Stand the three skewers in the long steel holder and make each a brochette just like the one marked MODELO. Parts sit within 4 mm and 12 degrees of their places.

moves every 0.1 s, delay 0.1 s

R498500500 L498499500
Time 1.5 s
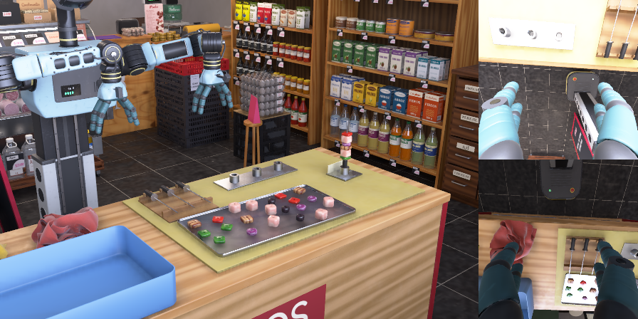C520 R406623661500600500575500566112t519434631i519566631m481566631r481434631e337577630 L478624721500600500425500434112t519566631i519434631m481434631r481566631e464580796

R498497500 L498497500
R498492500e501493500 L498492500e500492499
R499484500e501485500 L499484500e500484499
R498476501e501477500 L499475501e500477499
R498469501e501473501 L498469501e500473498
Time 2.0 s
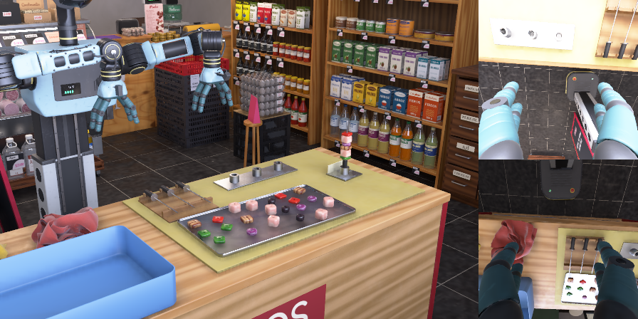C520 R406619661500600500575500566112t519434631i519566631m481566631r481434631e337573630 L478620721500600500425500434112t519566631i519434631m481434631r481566631e464576796

R498471500e501474500 L498471501e500474498
R498472500e501475500 L498472500e501474498
R498473500e501474500 L498472500e501473498
R499472500e501473500 L498471500e500472498
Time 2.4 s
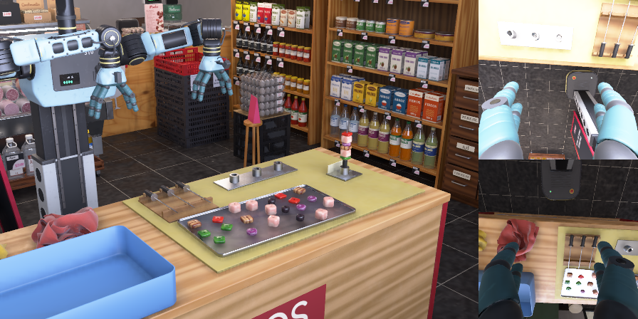C520 R406609661500600500575500566112t519434631i519566631m481566631r481434631e337563630 L478610721500600500425500434112t519566631i519434631m481434631r481566631e464567795

R499474500e500474500 L498473500e500473499
R498474500e501475500 L498474500e500474498
R498474500e500475500 L498474500e501474498
R498474500e500475500 L498474500e501473499
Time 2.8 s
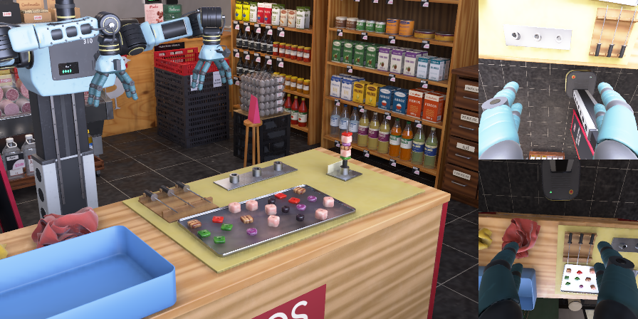C520 R406600661500600500575500566112t519434631i519566631m481566631r481434631e337554630 L478601721500600500425500434112t519566631i519434631m481434631r481566631e464558795

R498477500e500475500 L498477500e500474499
R498484500e500480499 L499483500e500478500
hold
hold
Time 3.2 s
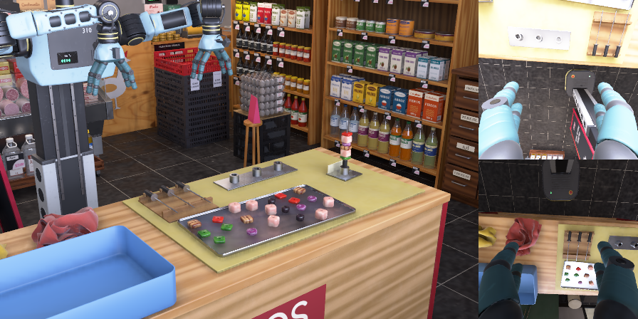C520 R406592661500600500575500566112t519434631i519566631m481566631r481434631e337547630 L478594721500600500425500434112t519566631i519434631m481434631r481566631e464550796

hold
hold
hold
hold
R498499501
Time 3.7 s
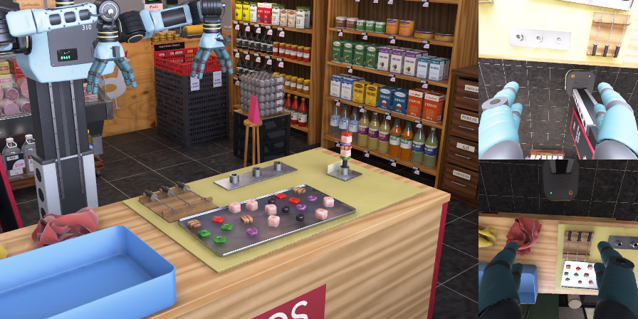C520 R406592661500600500575500566112t519434631i519566631m481566631r481434631e337547629 L479593721500600500425500434112t519566631i519434631m481434631r481566631e464550796

B500500504
B500500509
L498499501 B500500516
B500500522
B499500527
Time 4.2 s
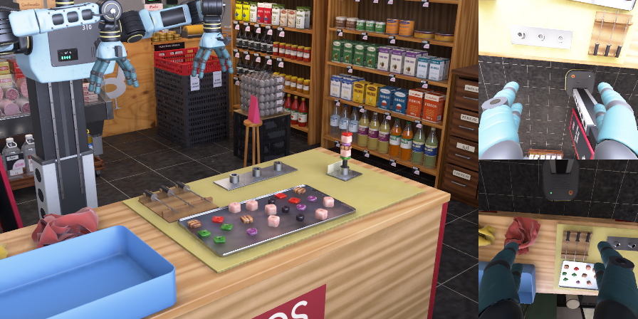C520 R409592663500600500573500568112t519434631i519566631m481566631r481434631e342547629 L479593726500600500427500432112t519566631i519434631m481434631r481566631e461550801

B499500532
B499500538
B500500544
B499500549
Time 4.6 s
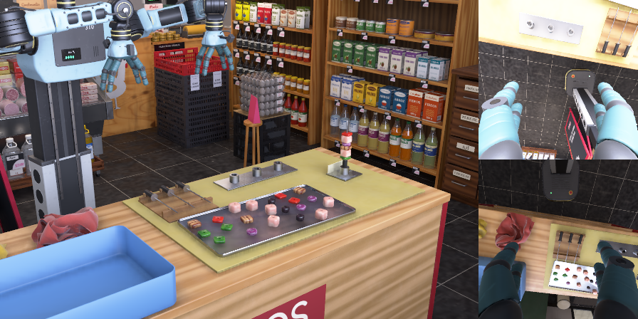C520 R417592671500600500566500576112t519434631i519566631m481566631r481434631e355547630 L480593740500600500434500425112t519566631i519434631m481434631r481566631e454550814

B499500554
B499500558
B499500562
B499500566
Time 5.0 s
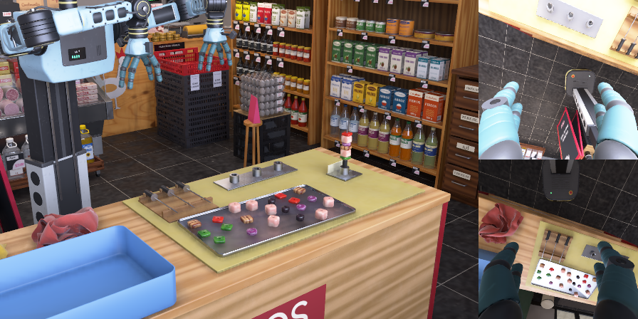C520 R428592684500600500552500585112t519434631i519566631m481566631r481434631e374547634 L479593763500600500448500415112t519566631i519434631m481434631r481566631e440550832

B499500570
B499500574
B499500577
B499500579
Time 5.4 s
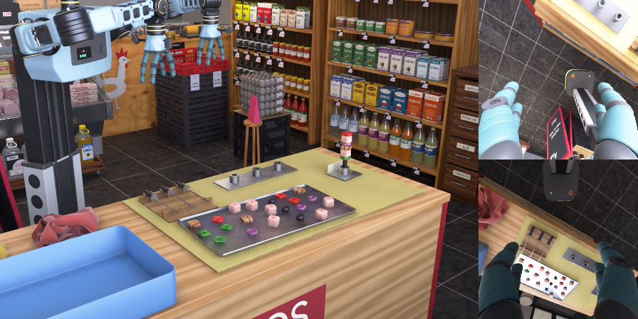C520 R438592703500600500533500594112t519434631i519566631m481566631r481434631e397547643 L471593791500600500467500406112t519566631i519434631m481434631r481566631e418550851

B499500581
R498499499 B498500583
B498500585
B499501586
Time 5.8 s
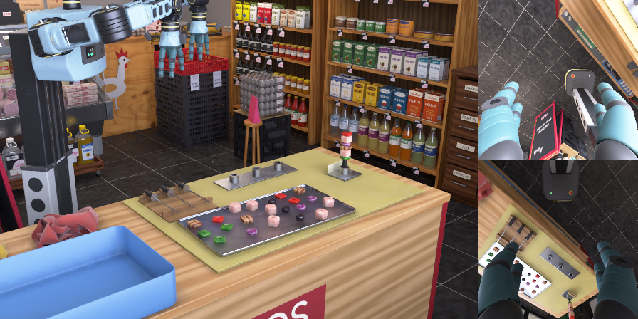C520 R445592728500600500509500600112t519434631i519566631m481566631r481434631e420546659 L456593821500600500491500400112t519566631i519434631m481434631r481566631e389550866

B499500586
B499500586
B498500586
B499500586
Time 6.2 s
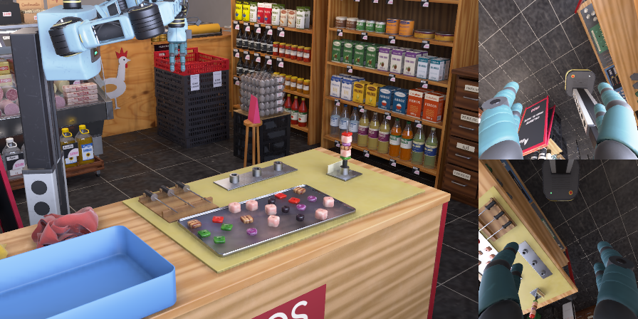C520 R446592755500600500483500598112t519434631i519566631m481566631r481434631e439546682 L432593847500600500517500401112t519566631i519434631m481434631r481566631e356550874

B499500585
B499500583
B498500581
B498500579
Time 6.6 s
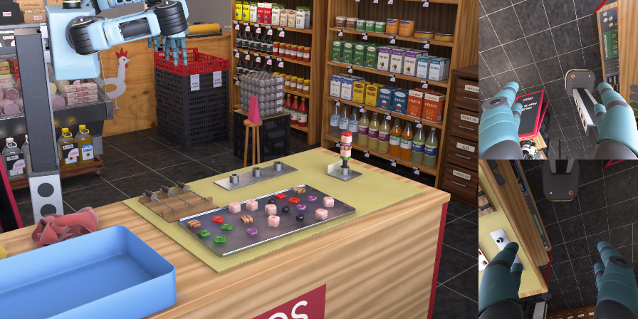C520 R439592780500600500458500591112t519434631i519566631m481566631r481434631e451546708 L402593866500600500541500409112t519566631i519434631m481434631r481566631e323550872

B499500577
B499500574
B499500570
B499500566
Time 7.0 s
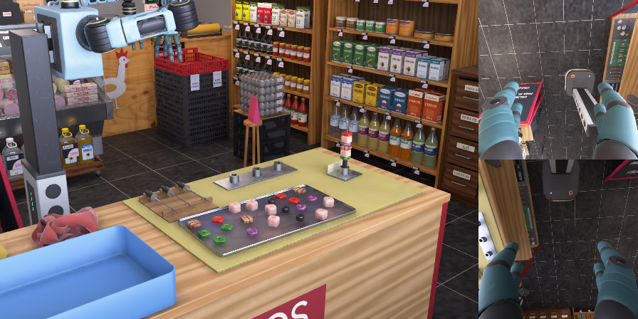C520 R428592801500600500439500579112t519434631i519566631m481566631r481434631e456546732 L373593876500600500561500421112t519566631i519434631m481434631r481566631e294550865

B499500562
B499500558
B499500554
B499500549
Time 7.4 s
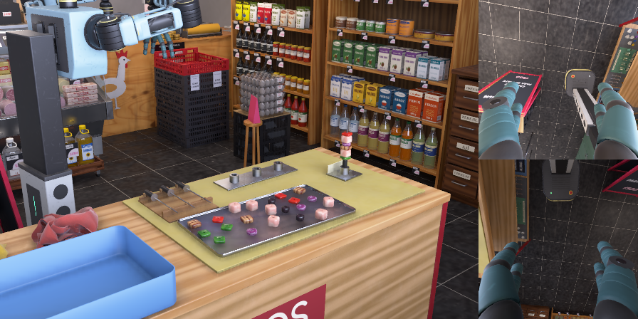C520 R416592815500600500425500567112t519434631i519566631m481566631r481434631e456547753 L348593879500600500574500433112t519566631i519434631m481434631r481566631e274550854

B499500544
B500500538
B500500533
B500500527
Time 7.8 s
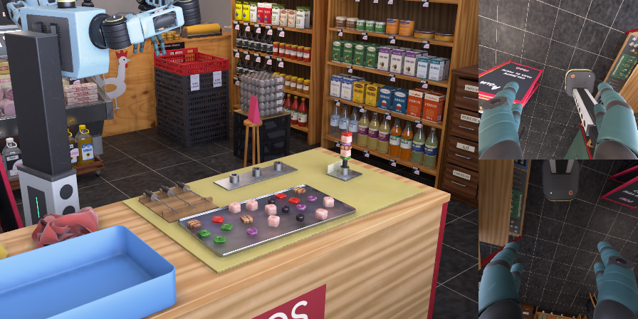C520 R406592824500600500418500557112t519434631i519566631m481566631r481434631e454547766 L330593879500600500582500443112t519566631i519434631m481434631r481566631e261550845

B499500521
B500500516
B500500510
hold
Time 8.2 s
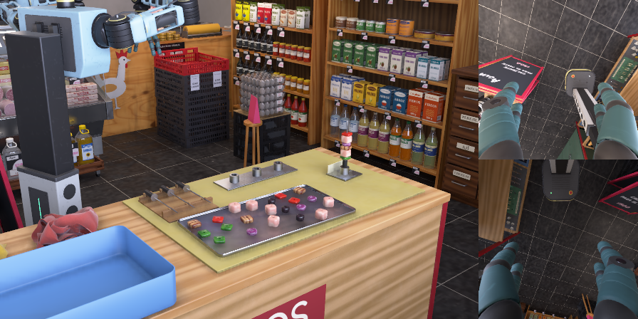C520 R401592828500600500414500552112t519434631i519566631m481566631r481434631e453547772 L322593878500600500586500448112t519566631i519434631m481434631r481566631e256550841

hold
hold
hold
hold
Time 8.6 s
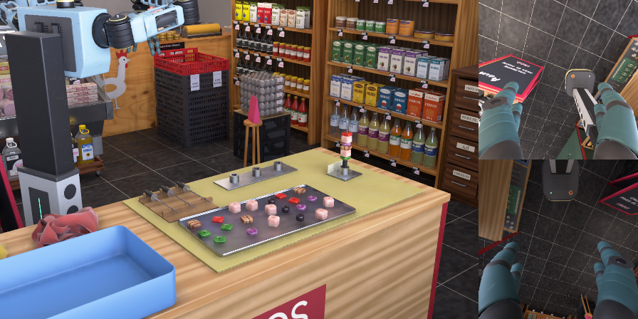C520 R401592828500600500414500551112t519434631i519566631m481566631r481434631e453547771 L322593878500600500586500448112t519566631i519434631m481434631r481566631e256550841

hold
hold
R498499498500501501500
R495499499501503503500e500509503
R490499500501505506500e501514503
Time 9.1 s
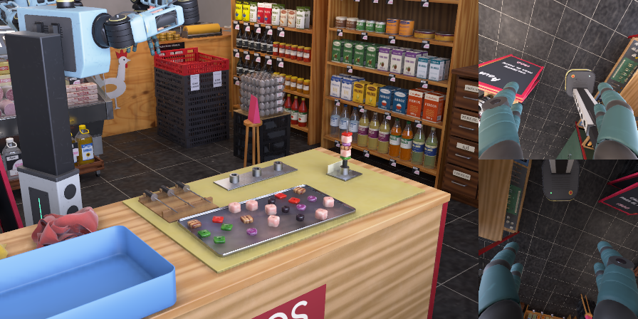C520 R401592828500600500415500552112t519434631i519566631m481566631r481434631e453547772 L322593878500600500586500448112t519566631i519434631m481434631r481566631e256550841

R486498500501507509500e501520504
R482497500501510512500e501526504
R480495501501514515500e502534503
R480493502500518519500e500541504 Le501499501
